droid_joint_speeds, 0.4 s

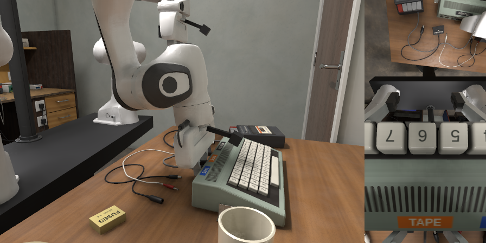R joints 6 23 8 139 -38 11 59, 533 -194 794, 17 -2 -99, -13 -99 0, 31. L joints 35 -14 6 135 2 59 40, 407 50 1066, 0 0 -100, 0 -100 0, 80. Camera 611 -733 1046, -22 94 -25, 97 23 1

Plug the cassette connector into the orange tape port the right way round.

[0.01, 0.00, -0.01, -0.01, -0.01, -0.01, 0.01, 0.37, 0.00, 0.00, 0.00, 0.00, 0.00, 0.00, 0.00, 0.00]
